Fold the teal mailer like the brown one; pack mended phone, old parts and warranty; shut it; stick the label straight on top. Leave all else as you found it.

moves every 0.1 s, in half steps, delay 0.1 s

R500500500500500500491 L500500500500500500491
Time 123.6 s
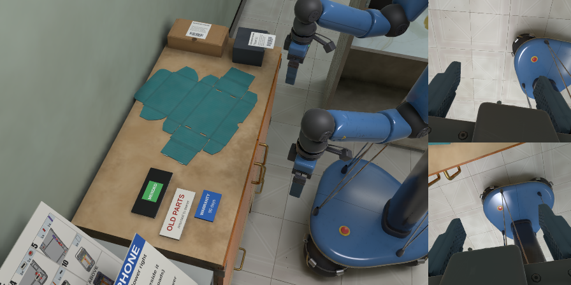C553 R567727491500600500538500593094e640694513 L562738397500600500538500593094e633705423

R497500521504492504500 L487498527499492503500
R491502554511480513483 L466494566496480506483
R487502576515472517500 L454494592496472509500
R486502583518470518491 L451492598496470509478
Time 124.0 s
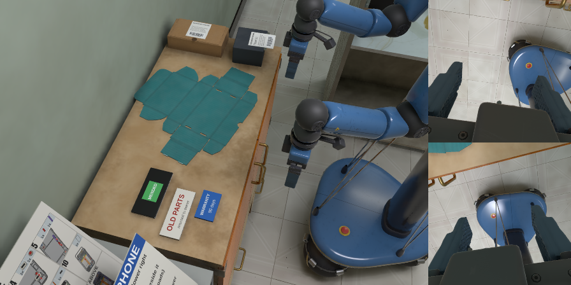C553 R565728501492599506525496597077e643696516 L556738410496600497525503597078e632705425

R488502582515472513500 L449492599502470508500
R488502578514472506492 L449494599510472506491
R487502576514472502500 L451496598514472506500
R488504575515472499491 L451496598514470506492
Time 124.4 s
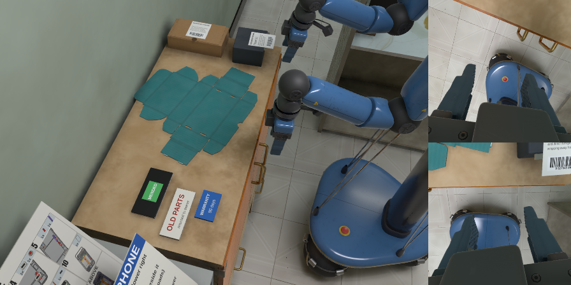C553 R562728519483598514504486599060e646698521 L545736432492600500503500600060e625704427

R489502577513472500500 L450494601516470505500
R489502577513472498492 L451492603516472505491
R490502579513470498500 L451492603516470505500
R489502577513470498491 L450492601518470504492
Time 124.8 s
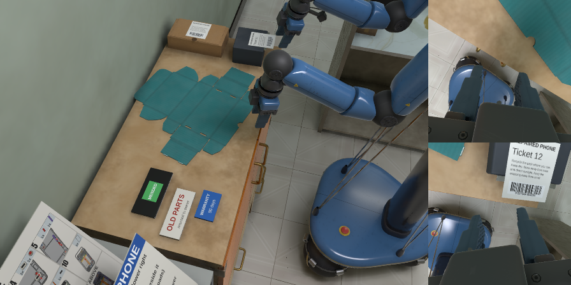C553 R560729536480596520482477595043e647698526 L533735454487599509480489597043e615702432

R491502576513472498500 L449492599518470504500
R490502574513472498492 L449492599518470504491
R490502574512470496500 L450492601518470504500
R488502575510470497491 L450492601518472504492
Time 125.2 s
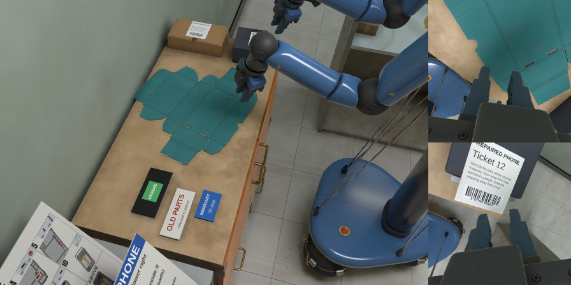C553 R557730553478595524460469586026e646698530 L522734477481597517459476588026e606697439

R489502577511472499500 L449492599518472504500
R489502577511472499492 L449492599517470503492
R488502575511470499500 L451492598515470504500
R490502574512470501492 L448492598515470504491
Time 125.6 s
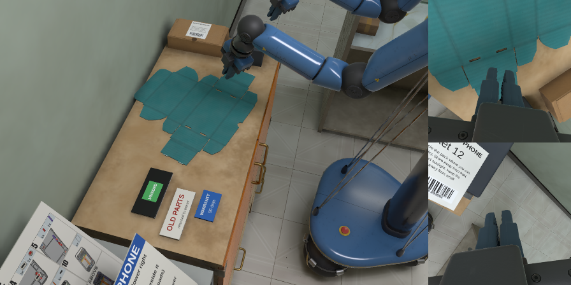C553 R555731570473593525442464573008e645697536 L511732499474594524442465573009e597690449

R490500574512470501500 L448492598515470504500
R488500575512470501500 L450492597513470504500
R492500555507478501500 L463492570508478503500
R497500521 L484494530
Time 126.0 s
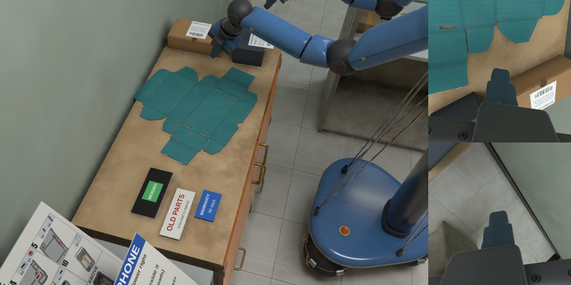C553 R552731586467591525428459556000e644696541 L501731518467591525429459557000e588680460

L496498504501498502500
hold
hold
hold
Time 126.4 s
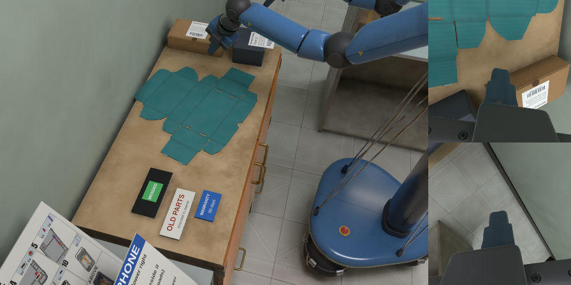C553 R552731586467591525428458556000e644696542 L501731519467591526428458556000e587679461

L500500500 B500501500
B502508502
B506520506
B509533511
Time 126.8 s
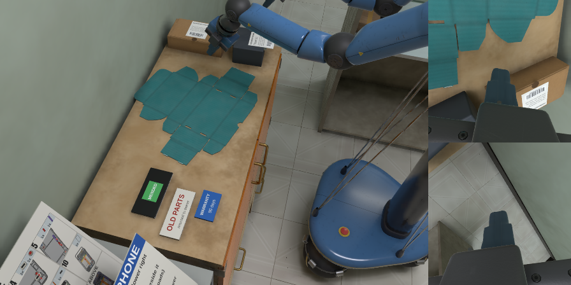C553 R550731583466591525428458555000e641696538 L499730516466591525428458555000e585679457

B511544514
R491498487 B513553516
B515558518
L498500496502500499500 B515559519
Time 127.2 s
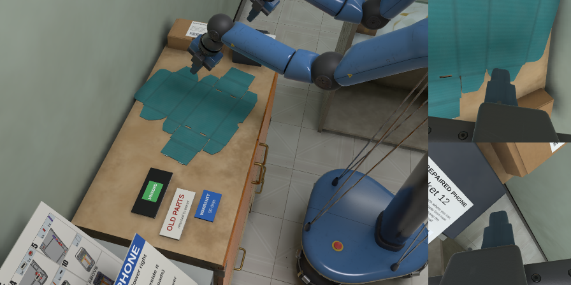C553 R530731556466591524425458551000e624696517 L482731486465591524425458552000e572679433

R502498504501500502500 B514556518
R504498504 B513551515
B511543513
B508533511
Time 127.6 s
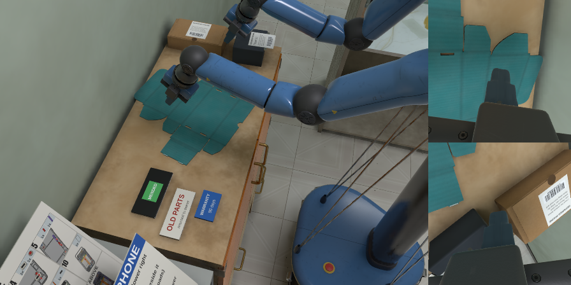C553 R511731529464591522423457547000e608696495 L467731457464591523423458547000e560679408

B505521508
L505496506 B503509503
hold
R505502511
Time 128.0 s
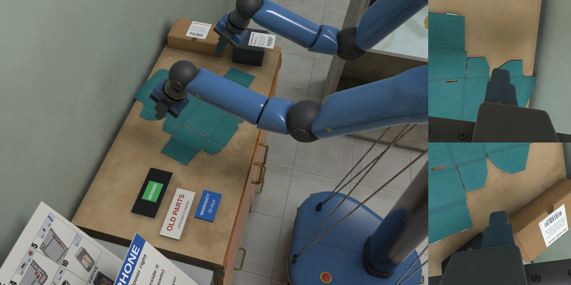C553 R507731521464590522422457546000e604696489 L463731449464591522422458546000e557679402

hold
hold
hold
hold
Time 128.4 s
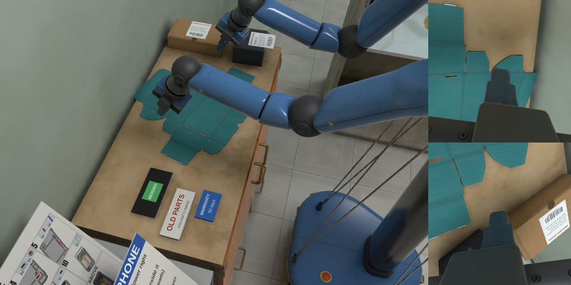C553 R507731523463591521422458547000e604696490 L464731450464591522422458547000e557679403

hold
hold
hold
hold
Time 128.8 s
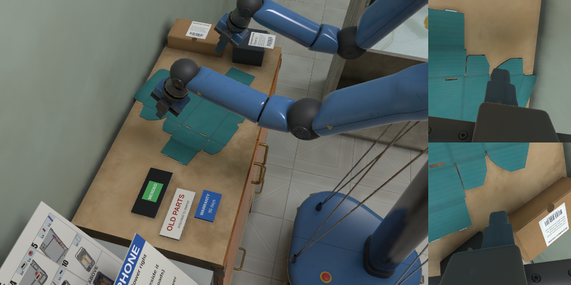C553 R507731522463591522422458546000e604696489 L464731450464591522422458546000e557679402

R500508500e500510500 L500508500e500510500
R499522498e500524500 L499524498e500524500
R499534498e500536500 L498534496e500536500
R499532498e500534500 L499532498e500534500
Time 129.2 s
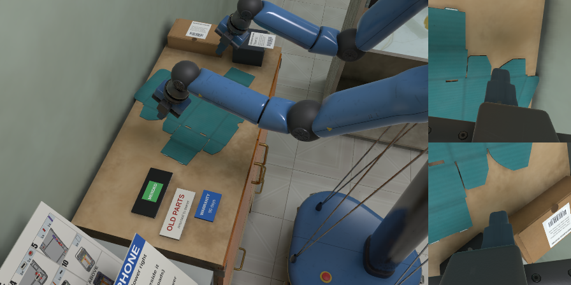C553 R507736522463591522422457546000e604701489 L464736450464591522422458547000e557684402

R500522500e500524500 L500522500e500524500
hold
L503498501
hold
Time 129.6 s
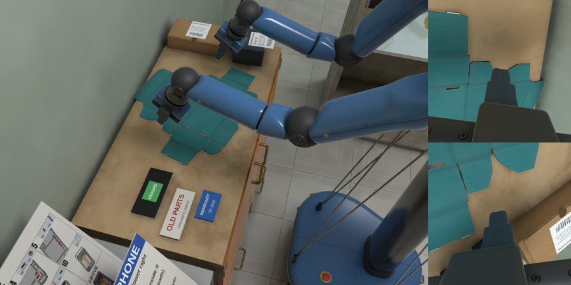C553 R507739523463590522422457546000e604704489 L464738450464591522422458547000e557687402

hold
hold
R500540500 L499540498
R502578499 L499578498
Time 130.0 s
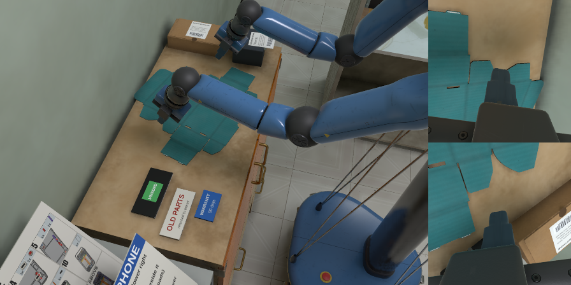C553 R507742522463591522422457546000e604704489 L464742449464591522422458547000e557687402

R502582499 L500584500
R502570499 L500570500
R502552499 L500552500
R502530499 L502532499
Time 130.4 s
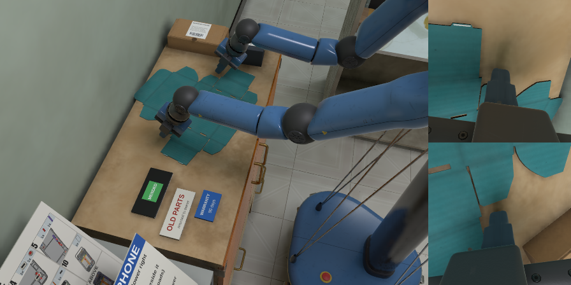C553 R507758522464591522422458546000e606705489 L464758450464591522422458547000e555684403

R502512499500500500500 L502512499
hold
hold
R508504494 L510506493
